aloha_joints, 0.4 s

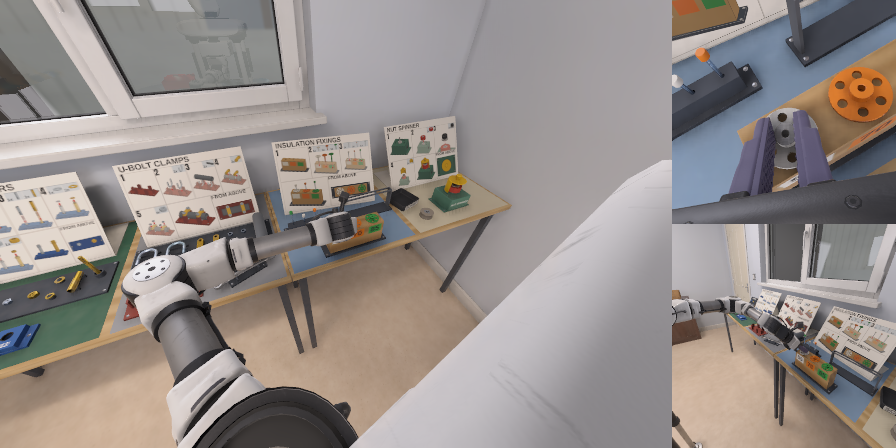R joints -20 85 96 119 144 72 -77, 702 -358 117, 63 -39 -67, -52 -85 0, 16. Torso joints 645. Base. Camera 238 -46 642, 61 -41 -68, -55 -83 0
[-0.348, 1.479, 1.679, 2.084, 2.519, 1.258, -1.348, 0.15, 0.645, 0.000, 0.000, 0.000]

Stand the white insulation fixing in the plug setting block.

[-0.349, 1.480, 1.678, 2.086, 2.518, 1.259, -1.348, 0.29, 0.644, 0.000, 0.000, 0.000]
